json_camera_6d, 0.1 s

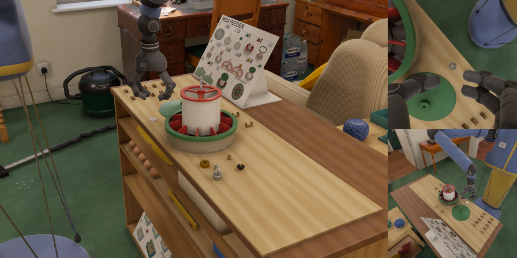R -146 -110 1564, 1 89 46, -95 -14 29, 38, tips 0 -33 161, 15 28 160, -15 28 160. Base. Camera 706, -1 -89 -46
{"arm": {"position": [-0.146, -0.110, 1.564], "rotation": [-0.319, 0.438, -0.841, -0.948, -0.141, 0.287], "gripper": 0.038, "thumb": [0.000, -0.033, 0.161], "index": [0.015, 0.028, 0.160], "middle": [-0.015, 0.028, 0.160]}, "base": [0.000, 0.000, 0.000]}

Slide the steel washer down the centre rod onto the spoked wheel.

{"arm": {"position": [-0.146, -0.110, 1.563], "rotation": [-0.319, 0.438, -0.840, -0.948, -0.142, 0.286], "gripper": 0.037, "thumb": [0.000, -0.032, 0.158], "index": [0.015, 0.027, 0.160], "middle": [-0.015, 0.027, 0.160]}, "base": [0.000, 0.000, 0.000]}
